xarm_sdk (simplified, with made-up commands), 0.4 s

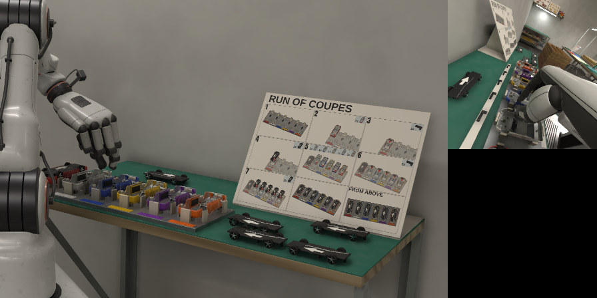R 404 414 70, 25 -4 -97, 36 -92 14, 3, tips 21 49 176, 23 84 178, 9 62 105, -14 57 93, -31 56 84. Base. Camera -260 -1224 497, 51 83 -21, 86 -51 5
arm.set_servo_cartesian([403.6, 414.5, 70.0, 172.0, -12.6, 22.9])
arm.set_gripper_position(18)
arm.move_thumb(21.1, 49.0, 176.2)
arm.move_index(22.5, 84.2, 177.8)
arm.move_middle(9.3, 62.2, 105.1)
arm.move_ring(-14.0, 57.2, 93.4)
arm.move_little(-30.6, 56.2, 83.8)
base.move(0.0, 0.0, 0.0)

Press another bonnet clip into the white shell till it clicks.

arm.set_servo_cartesian([440.3, 478.9, 58.7, 179.8, -14.9, 24.5])
arm.move_thumb(21.3, 48.9, 176.2)
arm.move_index(22.5, 84.4, 177.8)
arm.move_middle(9.2, 62.3, 105.1)
arm.move_ring(-14.0, 57.3, 93.6)
arm.move_little(-30.5, 56.4, 83.6)
base.move(0.1, 0.0, 0.0)
